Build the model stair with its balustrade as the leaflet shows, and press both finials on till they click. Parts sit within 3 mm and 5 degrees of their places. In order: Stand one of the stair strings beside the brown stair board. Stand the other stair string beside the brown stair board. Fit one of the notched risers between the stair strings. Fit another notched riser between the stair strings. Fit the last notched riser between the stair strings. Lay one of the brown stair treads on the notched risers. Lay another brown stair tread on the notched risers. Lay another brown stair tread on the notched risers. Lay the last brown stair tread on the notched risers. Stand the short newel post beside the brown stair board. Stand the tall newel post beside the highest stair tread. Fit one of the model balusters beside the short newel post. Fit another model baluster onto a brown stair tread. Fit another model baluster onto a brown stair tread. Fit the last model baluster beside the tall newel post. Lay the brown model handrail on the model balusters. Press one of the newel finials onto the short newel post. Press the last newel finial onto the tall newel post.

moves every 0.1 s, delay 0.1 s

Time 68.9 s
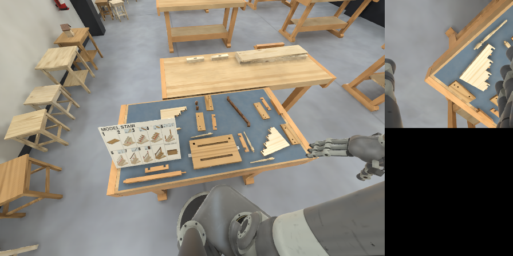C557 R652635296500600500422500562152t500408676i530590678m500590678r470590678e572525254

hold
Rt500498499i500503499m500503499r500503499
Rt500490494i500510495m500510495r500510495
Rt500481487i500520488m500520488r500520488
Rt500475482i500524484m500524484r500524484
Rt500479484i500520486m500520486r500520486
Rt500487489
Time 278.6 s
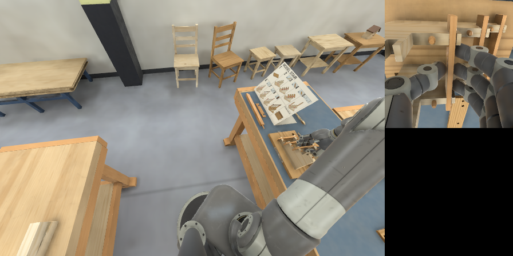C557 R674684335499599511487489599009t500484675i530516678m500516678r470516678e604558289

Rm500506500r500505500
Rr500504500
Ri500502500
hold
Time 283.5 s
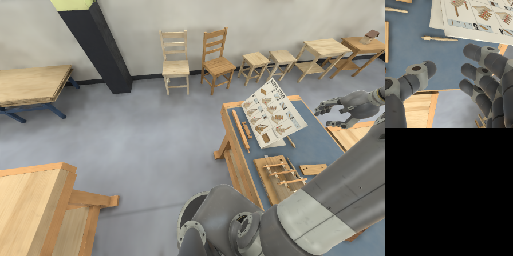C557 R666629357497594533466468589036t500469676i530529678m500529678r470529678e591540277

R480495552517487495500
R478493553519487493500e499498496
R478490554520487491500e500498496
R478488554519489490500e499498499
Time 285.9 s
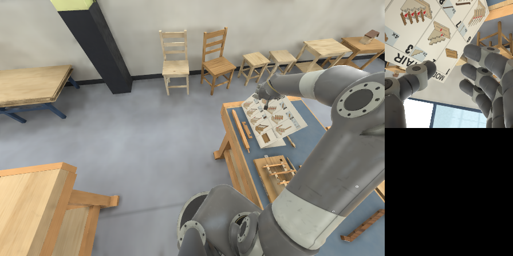C557 R614650404536577552409515539036t500469676i530529678m500529678r470529678e580541286

R455534469479491502500
R454531468479490504500
R453528468481490505500
R455523470483490506500
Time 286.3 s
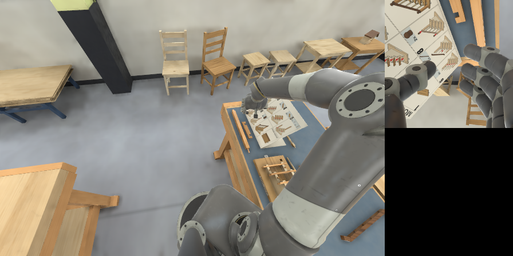C557 R593664389526591531404520520036t500469676i530529678m500529678r470529678e581542288

R455519471484490507500
R454517470484489508500
R455516471485489509500e512510505
R461514475487489509500e514511507
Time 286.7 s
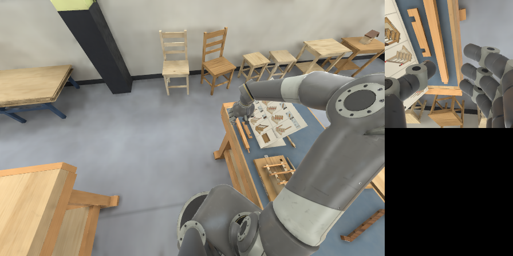C557 R573672375512599512401512500036t500469676i530529678m500529678r470529678e584545290

R471513484490491509500
R484512496492493507500
R497513508495495505500
R511514520497498503500
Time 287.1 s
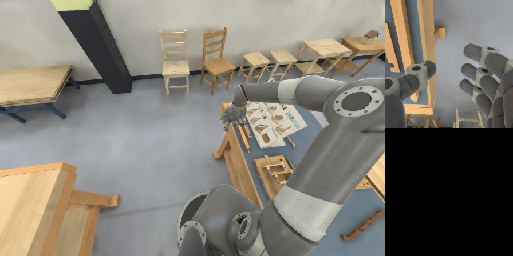C557 R564678372501600501401501487036t500469676i530529678m500529678r470529678e589552295

R521515527
R525515531
R526514532
R527514532
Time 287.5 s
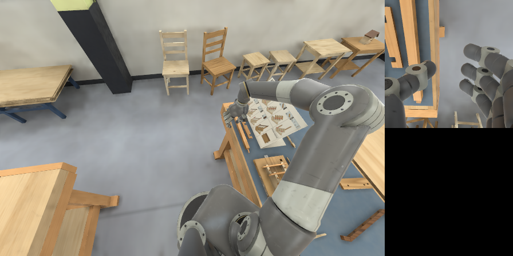C557 R575685385500600499401500487036t500469676i530529678m500529678r470529678e592564304

R527514531
R525514529
R522514527
R519515524
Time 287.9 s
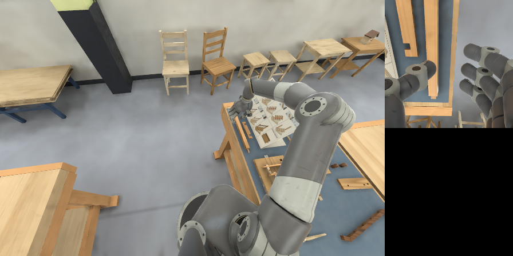C557 R585691398499600499401499487036t500469676i530529678m500529678r470529678e593577311

R516515519
R510514512
R505511507
R502508503
